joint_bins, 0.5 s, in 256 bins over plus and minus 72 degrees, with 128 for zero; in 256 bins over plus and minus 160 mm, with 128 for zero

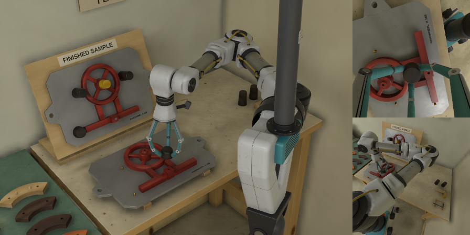R joints 97 45 -87 137 96 -92 -22, 420 -98 104, 0 0 -100, -40 92 0, 37, tips 0 -24 199, 22 13 199, -22 13 199. Torso joints 330. Base. Camera -320 1039 1141, 44 -71 -55, -86 -51 -2

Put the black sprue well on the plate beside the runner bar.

129 108 128 120 128 129 136 32 128 128 128 128 128 128 128 128 128 126 128 128 128
